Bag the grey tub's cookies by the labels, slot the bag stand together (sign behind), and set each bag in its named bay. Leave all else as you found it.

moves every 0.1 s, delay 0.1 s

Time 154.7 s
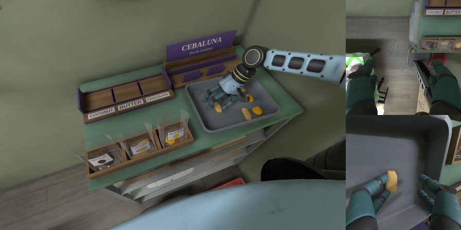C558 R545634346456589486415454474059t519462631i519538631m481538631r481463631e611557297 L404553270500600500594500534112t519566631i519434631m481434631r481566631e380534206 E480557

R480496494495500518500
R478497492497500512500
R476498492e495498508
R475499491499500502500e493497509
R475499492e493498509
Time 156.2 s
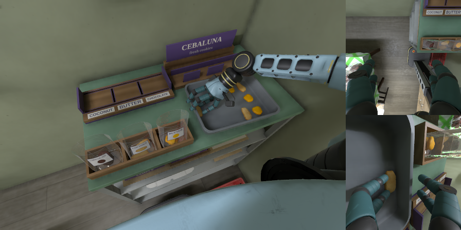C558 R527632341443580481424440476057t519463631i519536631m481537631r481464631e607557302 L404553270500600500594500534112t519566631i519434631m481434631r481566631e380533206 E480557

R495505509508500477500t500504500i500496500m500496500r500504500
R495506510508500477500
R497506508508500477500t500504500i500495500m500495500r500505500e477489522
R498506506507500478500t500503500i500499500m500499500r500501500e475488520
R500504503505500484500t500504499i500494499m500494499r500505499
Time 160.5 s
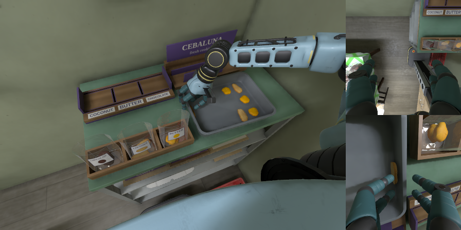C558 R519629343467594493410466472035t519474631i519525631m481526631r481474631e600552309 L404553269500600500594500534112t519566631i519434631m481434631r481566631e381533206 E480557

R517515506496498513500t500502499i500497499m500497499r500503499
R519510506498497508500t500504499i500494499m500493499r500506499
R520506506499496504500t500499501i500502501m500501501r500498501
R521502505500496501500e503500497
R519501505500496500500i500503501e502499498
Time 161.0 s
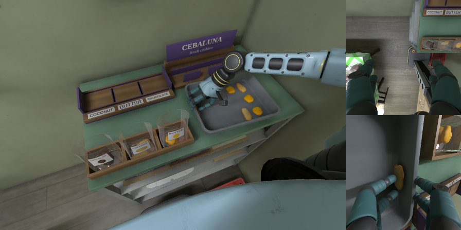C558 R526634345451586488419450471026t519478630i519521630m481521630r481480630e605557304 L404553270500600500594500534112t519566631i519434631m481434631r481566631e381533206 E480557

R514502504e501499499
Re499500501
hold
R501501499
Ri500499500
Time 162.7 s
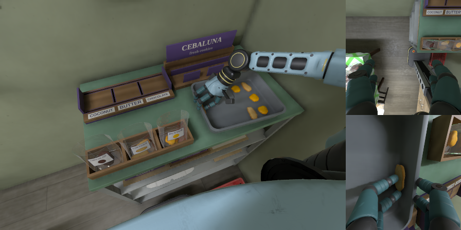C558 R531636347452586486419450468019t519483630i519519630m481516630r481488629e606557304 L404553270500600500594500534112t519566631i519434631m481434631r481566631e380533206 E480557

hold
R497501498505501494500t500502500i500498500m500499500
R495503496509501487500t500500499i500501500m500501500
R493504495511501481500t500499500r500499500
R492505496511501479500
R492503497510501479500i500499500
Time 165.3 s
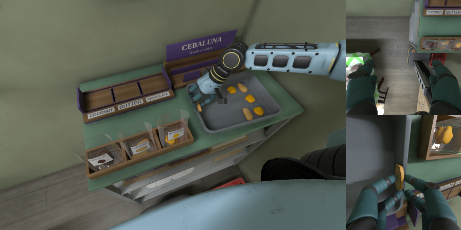C558 R524627344462592500413464466012t519480632i519508631m481509631r481493631e606552303 L404553270500600500594500534112t519566631i519434631m481434631r481566631e380533206 E480557

R499497499502500496500i500499500m500496500
R498494498502500494500t500505499i500496498m500496498r500505498
R499492498503500493500t500508497i500492495m500492495r500510495
R499489498503500492500t500510496i500488493m500488493r500513493
R499487498503500492500i500489494
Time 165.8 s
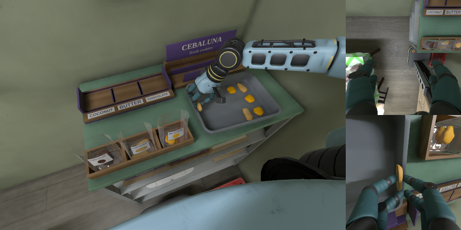C558 R524625344469595503411472464006t519482631i519504630m481507630r481495631e605551305 L404553270500600500594500534112t519566631i519434631m481434631r481566631e380533206 E480557

R499490499502500494500r500512494
R500494499i500490496
hold
hold
hold
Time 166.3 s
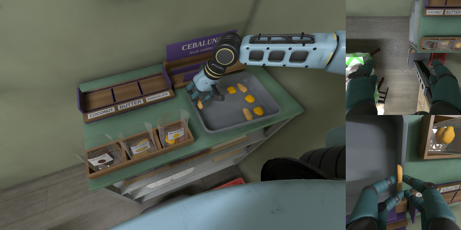C558 R524622344474596504410477464006t519483630i519505630m481507630r481495630e604550306 L404553270500600500594500534112t519566631i519434631m481434631r481566631e380533206 E480557

R500487499500501500500
R498474498500502500500
R494458494501506499500e499486499
R490449490501511498500
R484447485500517497500
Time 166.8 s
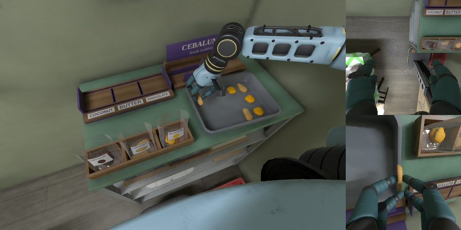C558 R522612342475597506407478469006t519483630i519505630m481507630r481495630e604547305 L404553270500600500594500534112t519566631i519434631m481434631r481566631e380533206 E480557

R480450481500521496500
R477459479500523496500
R476467478500523496500
R476476478500524496500e473476514
R476482477500524496500
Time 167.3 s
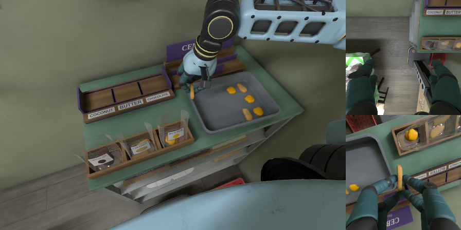C558 R515596336483598513402483496006t519483630i519505630m481507630r481495630e599540308 L404553270500600500594500534112t519566631i519434631m481434631r481566631e380533206 E480557

R476487477500524496500
R476491477500524496500
R476494477500524496500
R476496478500524496500
R476498478500524496500
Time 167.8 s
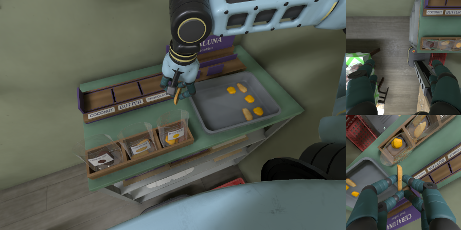C558 R504591326495598517406490533006t519483630i519505630m481507630r481495630e582530315 L404553270500600500594500534112t519566631i519434631m481434631r481566631e381533206 E480557

R476499477500524496500e457483507
R477500477500524496500e456483504
R477500477501524496500
R477500477501524496500
R476500477501524496500
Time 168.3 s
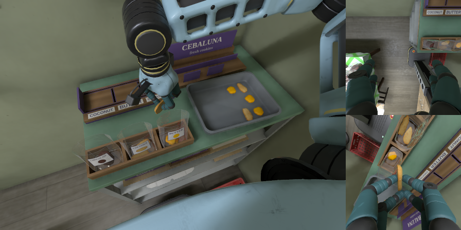C558 R495591318507598518420495560006t519483630i519505630m481507630r481495630e568524317 L404553270500600500594500534112t519566631i519434631m481434631r481566631e381533206 E480557

R476500477500524496500
R476500478500524497500
R477501478500524497500
R478503478500524497500
R479511479500522497500
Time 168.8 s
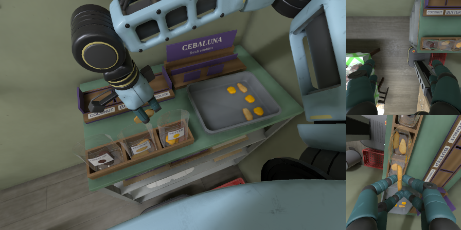C558 R484591308519597513448499585006t519483630i519505630m481507630r481495630e547521316 L404553270500600500594500534112t519566631i519434631m481434631r481566631e381533206 E480557

R482520482500520497500e464505494
R488526487500513498500
R494526493500507499500
R499518497
hold
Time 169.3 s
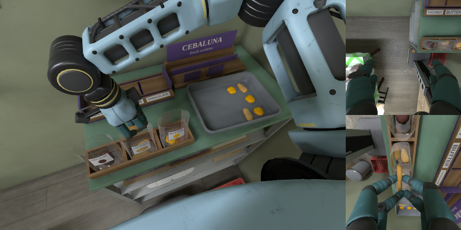C557 R479600303525596509465500594006t519483630i519505630m481507630r481495630e536524315 L404553270500600500594500534112t519566631i519434631m481434631r481566631e381533206 E480557

hold
hold
R501500499
hold
Rt500504499i500495497m500494497r500506497
Rt500501500i500501500m500501500r500501500
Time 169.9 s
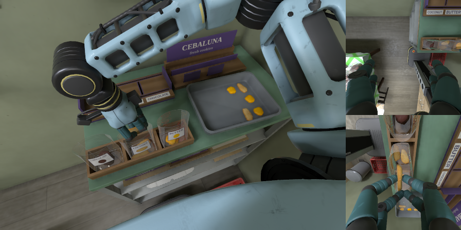C557 R479601303524597509465500593006t519483630i519505630m481507630r481495631e536524315 L404553270500600500594500534112t519566631i519434631m481434631r481566631e381533206 E480557

Rt500498500i500502500m500502500r500498500
Rt500496500i500504500m500504500r500496500
Rt500490500i500515500m500513500r500485500
Rt500492500i500516500r500484500
Rt500498500m500510500
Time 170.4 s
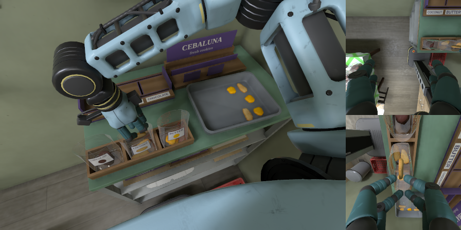C557 R479601303524597509464500593022t519475631i519514631m481515631r481487631e536524315 L404553270500600500594500534112t519566631i519434631m481434631r481566631e381533206 E480557

Rt500503500i500506500
Rm500503500r500497500
hold
hold
hold
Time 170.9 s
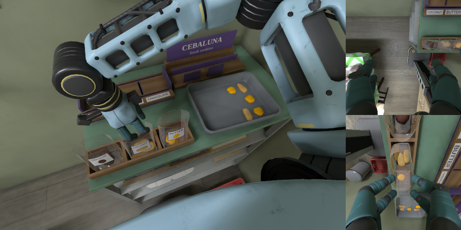C557 R479601303524597509464500593030t519477631i519522630m481523631r481477631e536524315 L404553270500600500594500534112t519566631i519434631m481434631r481566631e381533206 E480557

hold
R505489501500499500500
R509480505500497501500
R521479512499491501500
R533486520498485501500t500493500i500507500m500507500r500493500
R543494527497480501500t500485500i500516500m500515500r500485500
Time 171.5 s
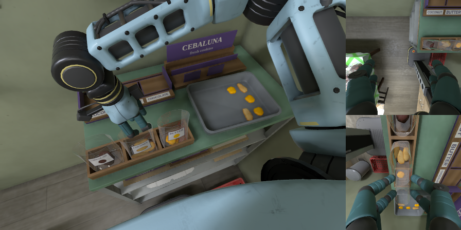C557 R481597304523597509461500592029t519477631i519522630m481523631r481477631e540522315 L404553270500600500594500534112t519566631i519434631m481434631r481566631e381533206 E480557

R548498530496478502500r500486500e557504507
R549499531496477502500t500492500i500510500
R549500530496477502500m500504500
R549500530496477501500
R549500530496477501500
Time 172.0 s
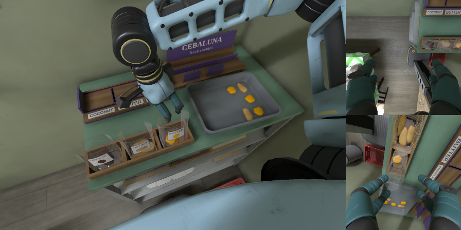C558 R500595317516598511433503574059t519462631i519538631m481537631r481463631e569525317 L404553269500600500594500534112t519566631i519434631m481434631r481566631e381533206 E480557

R550502529496477501500e557515489
R551504528497477501500
R551507525497477501500
R552510522497477501500
R553514519496477501500
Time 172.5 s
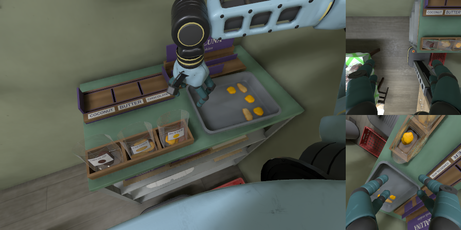C558 R520597329510599510413504548059t519462631i519538631m481537631r481462631e592533311 L404553270500600500594500534112t519566631i519434631m481434631r481566631e380533206 E480557

R554518516496477501500
R555522513496477501500
R555526509497477501500
R556530506497477501500
R557532503497477501500
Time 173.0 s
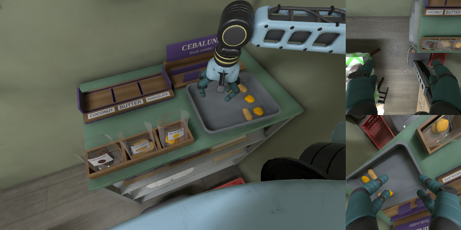C558 R540604335505600507402504520060t519462631i519538631m481537631r481462631e607543301 L404553270500600500594500534112t519566631i519434631m481434631r481566631e380533206 E480557

R558534502496477501500
R557534501496478501500
R554532501497479501500
R550530501497480501500
R542525501498483500500
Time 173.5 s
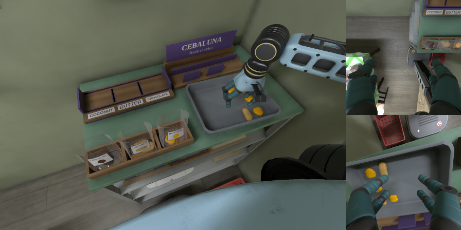C557 R564618336500600502401501485060t519462631i519538631m481537631r481462631e620556282 L404553270500600500594500534112t519566631i519434631m481434631r481566631e380533206 E480557

R534520500498487500500
R521512500499492500500
hold
hold
hold
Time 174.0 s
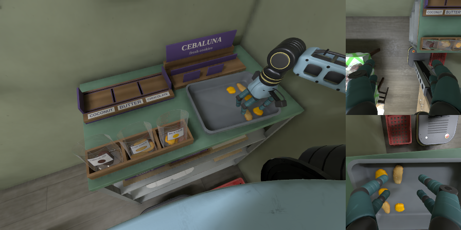C557 R575625337499600500404499471060t519462631i519538631m481537631r481462631e621558277 L404553270500600500594500534112t519566631i519434631m481434631r481566631e380533206 E480557

hold
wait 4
R500509499
R500518499
R500526499
R500528499
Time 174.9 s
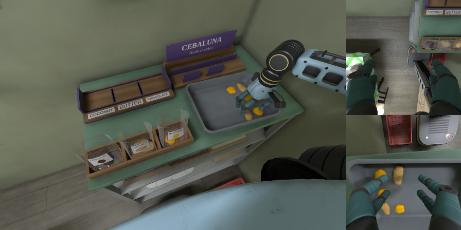C557 R575627337500600500404500471060t519462631i519538631m481537631r481462631e621558278 L404553270500600500594500534112t519566631i519434631m481434631r481566631e380533206 E480557

R500526499
R499522499
R492513499
R484506498
R477501499
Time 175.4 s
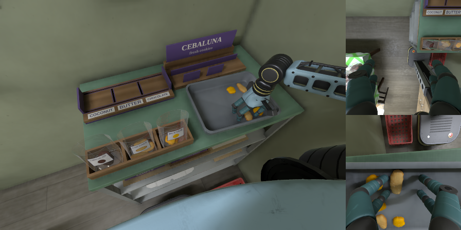C557 R574638337500600500404500471060t519462631i519538631m481537631r481462631e620557282 L404553270500600500594500534112t519566631i519434631m481434631r481566631e380533206 E480557

R474500500
R473499501500500501500
R473498502499500503500
R474496502497500509500
R476495502495500515500
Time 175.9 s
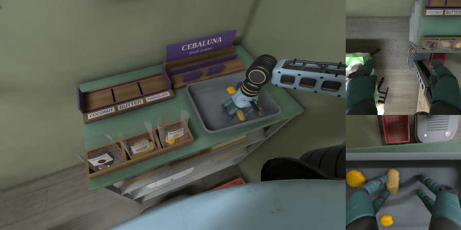C557 R564638337499600500404499471060t519462631i519538631m481537631r481462631e617555288 L404553270500600500594500534112t519566631i519434631m481434631r481566631e380533206 E480557

R477494502494500519500
R478493503494500521500
R478493503494501521500
R478493503494501521500
R478493503494500521500
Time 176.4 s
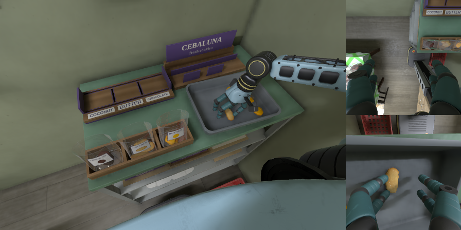C557 R554636338475597492408474472060t519462631i519538631m481538631r481462631e616555290 L404553270500600500594500534112t519566631i519434631m481434631r481566631e380533206 E480557

R479494503494500522500
R479494503494500522500
R480495504495500521500
R478496504496500516500
R477497503497500511500
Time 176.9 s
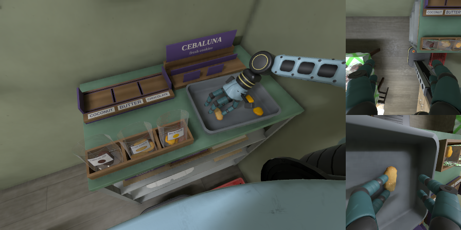C558 R543633340446582483421443476060t519462631i519538631m481538631r481462631e614556293 L404553270500600500594500534112t519566631i519434631m481434631r481566631e380533206 E480557

R475498502
R474499501
R474499501500501502500
R476499500500501502500
R486499496
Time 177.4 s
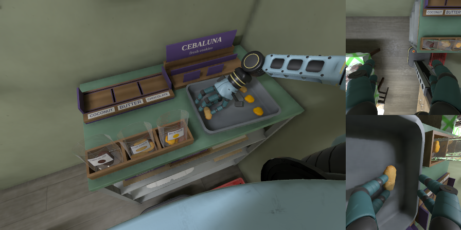C558 R534632341440578481426437478060t519462631i519538631m481538631r481462631e611556298 L404553270500600500594500534112t519566631i519434631m481434631r481566631e380533206 E480557

R496499491
R500499490500500501500
R498499492500500503500
R495499495499500504500
R494499496499500505500
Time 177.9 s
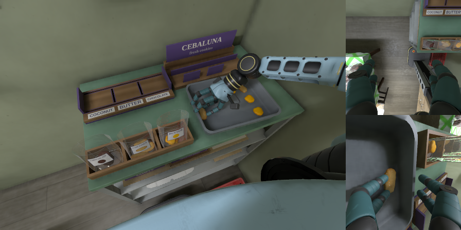C557 R530632339438576482427435478060t519462631i519538631m481538631r481462631e611556298 L404553270500600500594500534112t519566631i519434631m481434631r481566631e380533206 E480557

R494499497498499505500
R495499497499499503500
R498500498501500496500
R500501500504500487500i500499500m500499500r500501500
R499503503506500481500t500504500i500494500m500494500r500506500
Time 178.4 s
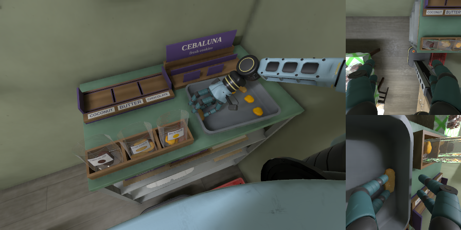C558 R528632338436575481429433478060t519462631i519538631m481538631r481462631e610556299 L404553270500600500594500534112t519566631i519434631m481434631r481566631e380533206 E480557

R496504507507500478500t500507499i500489499m500489499r500511499
R495505509507500477500t500504500i500496500m500496500r500504500e480488522 Le500500500
R496506510507500476500
R498506508507500477500t500504500i500495500m500495500r500505500
R499505506507500478500t500503500i500498500m500499500r500501500e479494519
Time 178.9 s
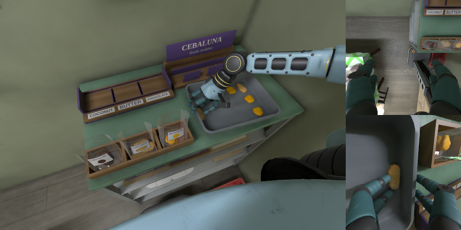C558 R527635341463592488412461473048t519467631i519532631m481531631r481469631e603552307 L404553270500600500594500534112t519566631i519434631m481434631r481566631e380533206 E480557

R499503503506500485500t500503500i500495500m500495500r500505500
Rt500500501i500501500m500501500r500499500
hold
R501500499
hold
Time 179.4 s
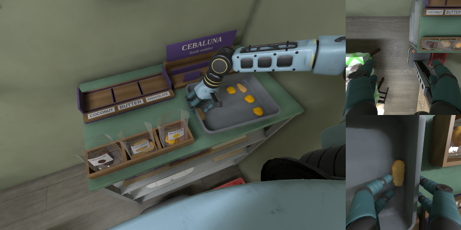C558 R528636343478597494407477471043t519470631i519529631m481529631r481471631e599551310 L404553270500600500594500534112t519566631i519434631m481434631r481566631e381533206 E480557

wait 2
R501500497
R501500496
R501501495
R499502496
R496503496
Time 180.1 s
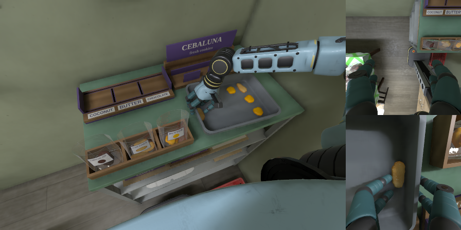C558 R528636342478597494407477471044t519470631i519530631m481529631r481470631e600551309 L404553270500600500594500534112t519566631i519434631m481434631r481566631e380533206 E480557

R494503496
R494503497499500500500
hold
R497504498
R496503498
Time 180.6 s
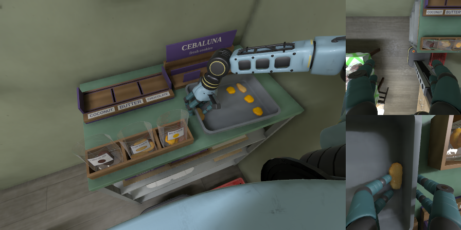C557 R526637341479598493407478472045t519469631i519530631m481529631r481470631e598551311 L404553270500600500594500534112t519566631i519434631m481434631r481566631e380533206 E480557

R490497496t500502499
R484490494
R480485493
R481482493t499502500
R484485493
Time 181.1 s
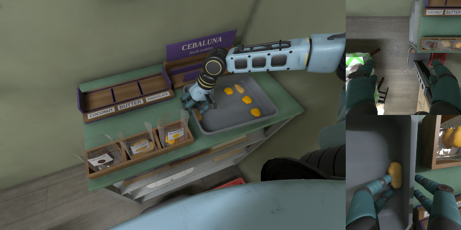C558 R521634339479597493407478472044t519470630i519530631m481529631r481470631e596550312 L404553270500600500594500534112t519566631i519434631m481434631r481566631e380533206 E480557

R487488495
R490491496
R492492497
Rt501499500
hold
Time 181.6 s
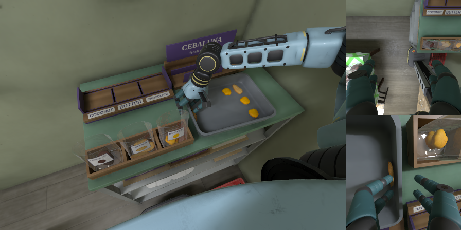C558 R516629338479597493407477472042t518471631i519530631m481530631r481470631e594549313 L404553270500600500594500534112t519566631i519434631m481434631r481566631e381533206 E480557

hold
hold
hold
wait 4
R512500502501501507500t500504500i500496500m500496500r500505500
R521502504502502514500
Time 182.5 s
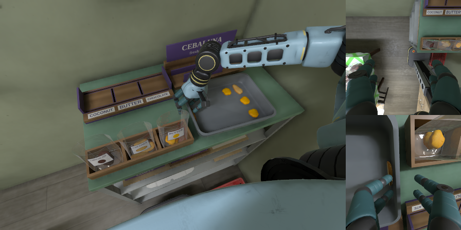C558 R516629338478597493407477472043t519470631i519530631m481530631r481470631e594549313 L404553270500600500594500534112t519566631i519434631m481434631r481566631e380533206 E480557

R524507504500503520500t500504500i500496500m500496500
R520513503497502520500t500504500i500496500m500496500r500504500
R518516504496500517500t500502500
R518515506497498513500t500504499i500494499m500494499r500507499
R520510507498496507500t500501500i500499500m500498500r500502500
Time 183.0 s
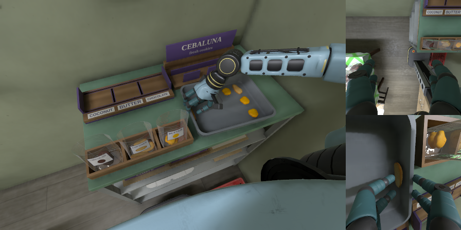C557 R523633340455589491415454474032t519476631i519524631m481525631r481477631e606555304 L404553270500600500594500534112t519566631i519434631m481434631r481566631e380533206 E480557

R521506506499496504500t500503500i500495499m500494499r500505499
R522502506500496501500t500499501i500500501m500501501r500498501
R521501505500496500500
R515501504i500501501
R508502502m500501500r500498500
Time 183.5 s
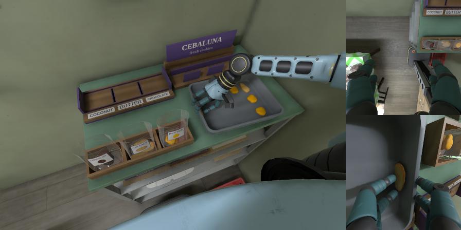C557 R531635342451586488419450471029t519477631i519523631m481522631r481479631e608556301 L404553270500600500594500534112t519566631i519434631m481434631r481566631e380533206 E480557

R503502500
hold
hold
Rt500505500m500495500r500505500
hold
